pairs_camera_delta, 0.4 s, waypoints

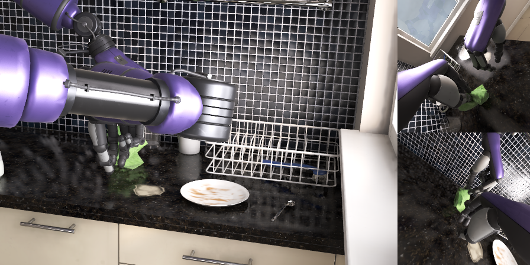R -259 91 1650, 2 90 43, 32 -41 85, 23, tips 26 57 218, 41 106 219, 11 106 219, -17 71 115, -37 69 105. L -241 -35 1806, 0 90 44, -88 -21 43, 0, tips 26 -64 218, 42 -89 220, 12 -91 220, -18 -75 98, -39 -74 89. Camera 614, 4 -96 -27

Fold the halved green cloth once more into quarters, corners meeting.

R: position x=+1 y=+0 z=+0 rotation rx=+0.1 ry=+0.1 rz=+0.0 grip=+1 thumb thumb_x=+0 thumb_y=+0 thumb_z=+0 index index_x=+0 index_y=+1 index_z=+0 middle middle_x=+0 middle_y=+0 middle_z=-1 ring ring_x=+0 ring_y=+0 ring_z=+0 little little_x=+0 little_y=+0 little_z=+0 | L: position x=-1 y=-10 z=+4 rotation rx=+11.2 ry=+8.3 rz=-4.2 thumb thumb_x=+2 thumb_y=-27 thumb_z=-9 index index_x=-4 index_y=+12 index_z=-5 middle middle_x=-1 middle_y=+12 middle_z=-6 ring ring_x=+0 ring_y=+0 ring_z=+0 little little_x=+1 little_y=+0 little_z=+0
